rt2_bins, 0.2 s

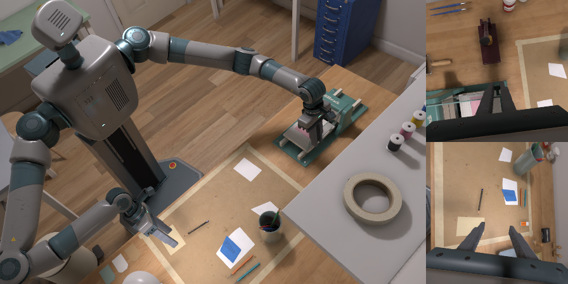R 521 -215 136, 46 11 -88, 85 -35 40, 70. L 771 402 170, 17 -3 -98, -19 -98 0, 18. Base. Camera 1054 -315 1276, -46 37 -81, 78 60 -17

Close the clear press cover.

0 128 128 128 128 128 128 116 105 133 131 123 103 128 225 128 128 128
